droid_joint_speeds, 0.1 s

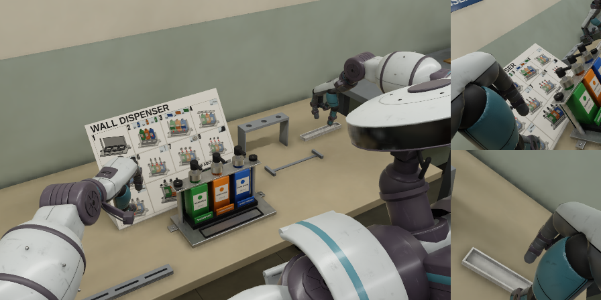R joints 127 52 -98 67 92 -48 6, 954 -445 868, -2 2 -100, 98 18 -1, 26, tips 22 26 154, 22 90 155, 9 55 93. L joints 143 98 -104 130 102 -28 -11, 611 341 1014, 40 -31 -86, -68 53 -50, 19, tips 22 -31 153, 23 -85 155, 9 -54 93. Torso joints 319. Base. Camera -283 524 1671, 77 -36 -52, -43 -90 -2

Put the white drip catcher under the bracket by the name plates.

[-0.11, -0.05, 0.03, -0.13, 0.01, 0.04, -0.05, 0.78, 0.000, 0.000, 0.000, 0.000, 0.000, 0.000, 0.000, 0.000, 0.000, 0.00, 0.00, 0.00, 0.00, 0.00, 0.00, 0.00, 0.84, 0.000, 0.000, 0.000, 0.000, 0.000, 0.000, 0.000, 0.000, 0.000, 0.000, 0.000, 0.000, 0.00]
